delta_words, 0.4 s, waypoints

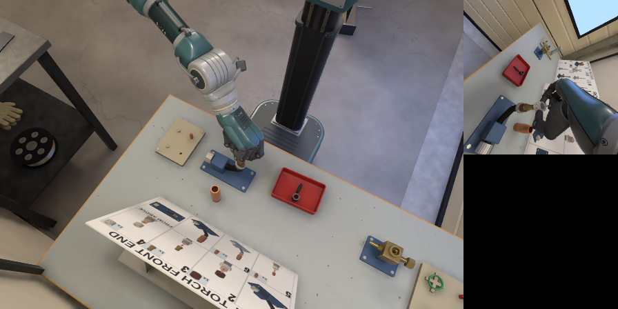R 16 701 320, -18 94 -28, 84 0 -54, 6, tips 18 31 107, 18 60 108, 7 44 65, -10 42 58, -22 41 52. Camera 863, 0 91 42, 100 1 0

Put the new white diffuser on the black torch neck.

R left 2 down 8 near 4 close 4t499501499i501495498m500500499r500500500l501499500
